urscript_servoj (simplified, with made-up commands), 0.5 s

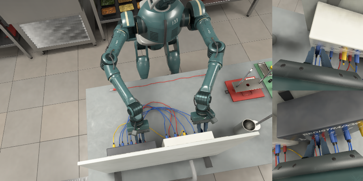R joints 101 27 -112 53 -89 51 -150, 732 -257 104, 57 -1 -82, 0 -100 1, 20. L joints 96 4 -101 39 -99 61 -140, 732 80 105, 55 1 -84, 0 -100 -1, 22. Torso joints 286. Base. Camera 949 -240 1125, -46 1 -89, 15 99 -7
right: servoj([1.7621, 0.4709, -1.9575, 0.9230, -1.5529, 0.8981, -2.6249])
right: rq_move(208)
left: servoj([1.6677, 0.0673, -1.7614, 0.6770, -1.7324, 1.0707, -2.4414])
left: rq_move(203)
set_torso([0.286])
set_base([0.000, 0.000, 0.0000])

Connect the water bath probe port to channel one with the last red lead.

right: servoj([1.8079, 0.5070, -1.9815, 1.0079, -1.5670, 0.9071, -2.5729])
right: rq_move(198)
left: servoj([1.7030, 0.1209, -1.7724, 0.8002, -1.7490, 1.0943, -2.3675])
left: rq_move(198)
set_base([0.000, 0.000, 0.0001])
